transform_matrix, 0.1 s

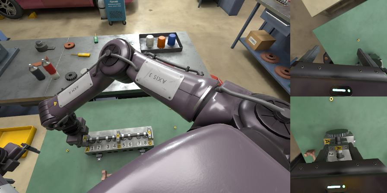R 467 71 135, 0 0 -100, 86 -50 0, 56. L 479 307 182, 0 0 -100, 50 -87 0, 110. Base. Head -36 54. Camera 115 -41 792, 47 -35 -81, -59 -81 0
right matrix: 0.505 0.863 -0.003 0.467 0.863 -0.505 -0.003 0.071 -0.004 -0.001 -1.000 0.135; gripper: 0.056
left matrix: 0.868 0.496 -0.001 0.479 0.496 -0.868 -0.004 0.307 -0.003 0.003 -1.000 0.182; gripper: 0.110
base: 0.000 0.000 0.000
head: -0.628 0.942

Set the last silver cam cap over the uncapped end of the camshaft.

right matrix: 0.505 0.863 -0.004 0.467 0.863 -0.505 -0.004 0.071 -0.006 -0.001 -1.000 0.126; gripper: 0.046
left matrix: 0.868 0.496 -0.001 0.479 0.496 -0.868 -0.004 0.306 -0.003 0.003 -1.000 0.182
base: 0.000 0.000 -0.001
